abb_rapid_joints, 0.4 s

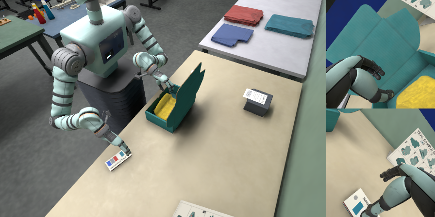R joints -2 36 21 131 65 -100 47, 401 -401 867, 9 -1 -100, 99 -13 9, 80, tips 12 -7 104, 18 86 105, 4 86 105. L joints 49 8 -50 119 32 -130 101, 455 -45 937, 37 -4 -93, -92 9 -37, 35, tips 13 -15 104, 18 -63 105, 4 -62 105. Torso joints 217. Base. Camera 749 -586 1579, -32 52 -79, 88 47 -4
T_ROB_R: MoveAbsJ [-1.7,36.1,21.4,131.5,65.1,-99.8,46.7], vmax, fine, tool0;
T_ROB_R: g_MoveTo 79.8;
T_ROB_R: Set_thumb [12.4,-6.6,104.4];
T_ROB_R: Set_index [18.0,86.0,105.3];
T_ROB_R: Set_middle [3.6,85.5,105.4];
T_ROB_L: MoveAbsJ [48.6,7.5,-49.9,119.1,31.6,-129.6,100.8], vmax, fine, tool0;
T_ROB_L: g_MoveTo 34.9;
T_ROB_L: Set_thumb [13.2,-15.1,104.2];
T_ROB_L: Set_index [17.9,-62.8,105.0];
T_ROB_L: Set_middle [3.7,-62.5,104.9];
Set_torso [217.5];
Set_base [0.0,0.0,0.0];

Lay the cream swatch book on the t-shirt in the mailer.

T_ROB_R: MoveAbsJ [-3.0,35.7,23.4,129.5,62.8,-106.8,57.7], vmax, fine, tool0;
T_ROB_R: g_MoveTo 79.3;
T_ROB_R: Set_thumb [12.5,-6.0,104.5];
T_ROB_R: Set_index [17.9,86.0,105.5];
T_ROB_R: Set_middle [3.7,85.3,105.3];
T_ROB_L: MoveAbsJ [48.6,7.6,-49.9,119.1,31.6,-129.5,100.9], vmax, fine, tool0;
T_ROB_L: g_MoveTo 34.8;
T_ROB_L: Set_thumb [13.1,-15.4,104.2];
T_ROB_L: Set_index [17.9,-63.0,104.7];
Set_base [0.0,0.1,0.0];
